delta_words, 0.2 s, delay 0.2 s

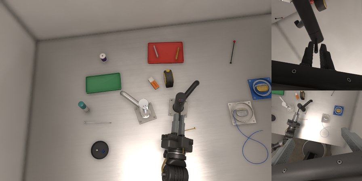R 345 376 131, -17 93 34, 89 0 46, 110. L 87 854 223, 13 -1 99, -81 -58 11, 16. Base. Camera 976, -8 93 37, 100 9 0

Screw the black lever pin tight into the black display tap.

R right 0 L right 0 tipnear 8 tipright 51 B500500500
